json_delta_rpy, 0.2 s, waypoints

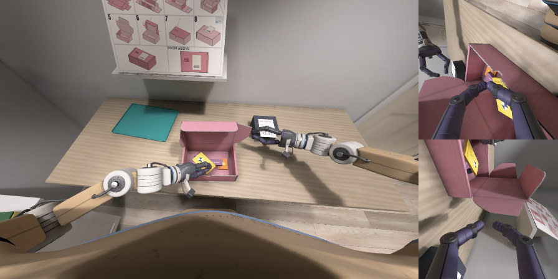R 442 -201 983, 37 90 -23, 8 21 97, 15, tips 0 -16 146, 0 16 146. L 304 8 930, 38 -69 -61, -30 54 -79, 0, tips 0 4 146, 0 -8 147. Base. Head 0 56. Camera 86 -1 1471, 56 0 -83, 0 -100 0

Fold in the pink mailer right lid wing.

{"right": {"position": {"x": 2.5, "y": 36.9, "z": 1.4}, "rotation": {"roll": 0.7, "pitch": -0.3, "yaw": -1.9}, "grip": 0.11, "thumb": {"thumb_x": 0.0, "thumb_y": -0.3, "thumb_z": 0.0}, "index": {"index_x": 0.0, "index_y": -0.7, "index_z": 0.3}}, "left": {"position": {"x": 2.5, "y": -0.4, "z": -11.2}, "rotation": {"roll": 0.1, "pitch": 0.1, "yaw": -0.1}, "grip": 0.01, "thumb": {"thumb_x": 0.0, "thumb_y": -2.2, "thumb_z": -1.6}, "index": {"index_x": 0.0, "index_y": 5.9, "index_z": -1.8}}, "base": {"forward": 0.1, "left": -0.3, "turn_left": 0.0}}
